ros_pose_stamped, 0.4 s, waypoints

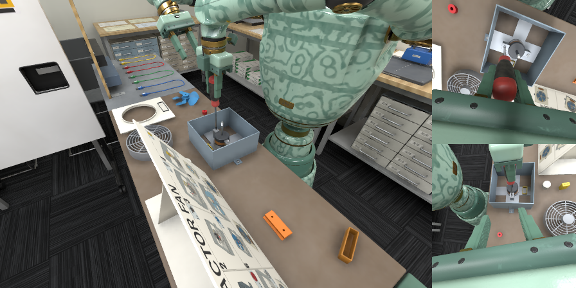R 356 -274 278, -4 64 -76, 100 5 -1, 50. L 382 -132 202, 1 -1 -100, 10 99 -1, 29. Base. Camera 759 293 491, -50 -55 -67, -74 68 -1
right_pose: {position: {x: 0.3556, y: -0.2744, z: 0.2783}, orientation: {x: -0.647, y: -0.681, z: -0.234, w: 0.251}}
right_gripper: {position: 0.0499}
left_pose: {position: {x: 0.3818, y: -0.1316, z: 0.2018}, orientation: {x: 0.052, y: 0.999, z: -0.006, w: 0.003}}
left_gripper: {position: 0.0289}
base: {forward: 0.0000, left: 0.0000, turn_left: 0.000}

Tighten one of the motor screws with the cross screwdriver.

right_pose: {position: {x: 0.3557, y: -0.2748, z: 0.2783}, orientation: {x: -0.646, y: -0.683, z: -0.231, w: 0.249}}
left_pose: {position: {x: 0.3806, y: -0.1359, z: 0.1978}, orientation: {x: 0.310, y: 0.951, z: 0.000, w: 0.006}}
left_gripper: {position: 0.0204}
base: {forward: -0.0003, left: 0.0000, turn_left: 0.001}
